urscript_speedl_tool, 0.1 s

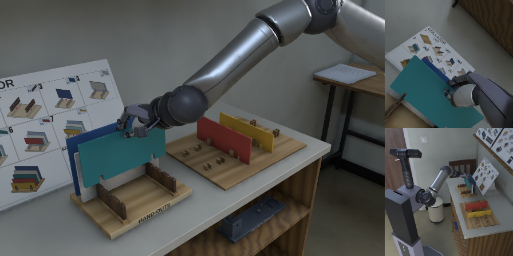R -141 354 678, -38 90 20, -58 -40 71, 0, tips 16 49 97, 21 60 107, 5 59 107, -9 34 56. Base. Camera 524, 0 44 90, 100 0 0

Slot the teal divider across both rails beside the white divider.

speedl(in_tool([0.000, 0.000, 0.000, 0.00, 0.00, 0.00]), a=5)
rq_move(255)
set_thumb([0.000, 0.000, 0.000])
set_index([0.000, 0.000, 0.000])
set_middle([0.000, 0.000, 0.000])
set_ring([0.000, 0.000, 0.000])
set_base([0.000, 0.000, 0.00])
